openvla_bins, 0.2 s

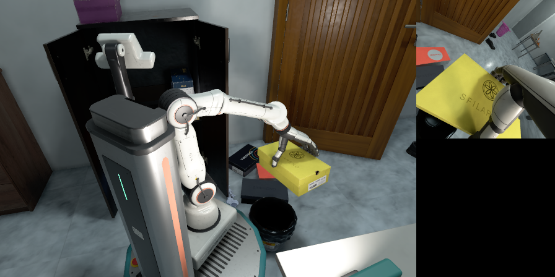R 382 99 1161, 5 91 41, 91 -21 37, 136, tips 20 -28 167, 30 165 166, 6 165 168, -18 164 164, -40 157 138. Base. Camera 1315, -5 -83 -56

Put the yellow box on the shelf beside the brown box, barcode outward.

128 128 128 128 128 128 255 128 128 128 128 128 128 128 128 128 128 128 128 128 128 128 128 128 128
